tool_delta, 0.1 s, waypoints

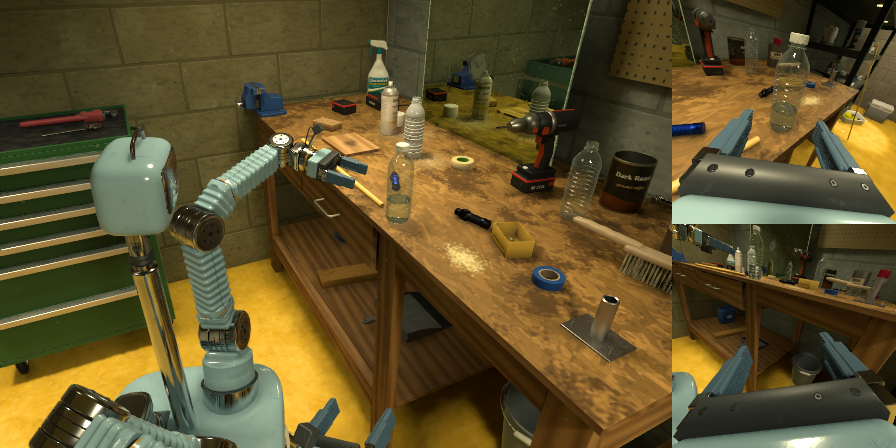R 32 615 464, 50 7 86, 83 -34 -45, 94. L 49 465 1066, 90 18 -39, -40 1 -92, 84. Camera 1469, 0 50 87, 100 1 0

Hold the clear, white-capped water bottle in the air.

R501499500 L509501530493500500500
